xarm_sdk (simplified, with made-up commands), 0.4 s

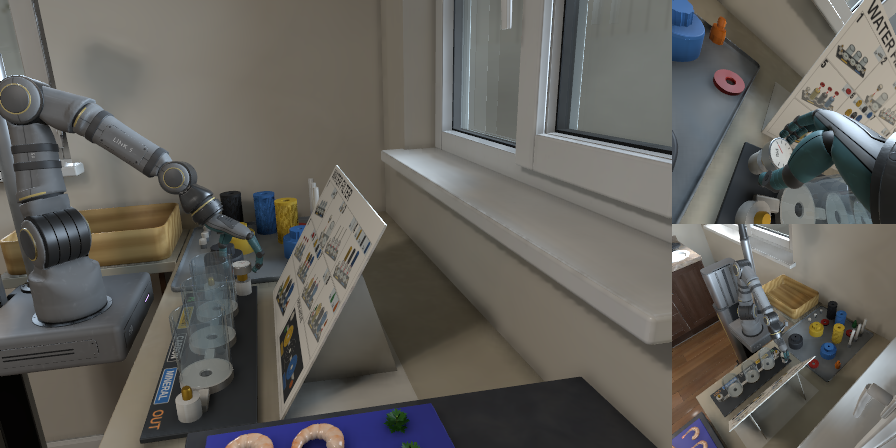R 410 -21 73, 0 2 -100, 94 -34 -1, 54, tips 13 6 104, 18 72 105, 3 72 105. Base. Camera 484 -1009 449, 12 95 -29, 99 -14 -5
arm.set_servo_cartesian([410.0, -21.0, 73.2, -179.6, -0.8, 70.0])
arm.set_gripper_position(569)
arm.move_thumb(12.7, 5.5, 104.4)
arm.move_index(18.0, 72.1, 105.1)
arm.move_middle(3.2, 72.2, 104.9)
base.move(0.0, 0.0, 0.0)

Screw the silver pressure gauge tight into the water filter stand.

arm.set_servo_cartesian([408.4, -22.3, 72.3, -180.0, -0.5, 104.6])
arm.set_gripper_position(571)
arm.move_thumb(12.2, 5.2, 104.3)
arm.move_index(18.0, 72.3, 105.1)
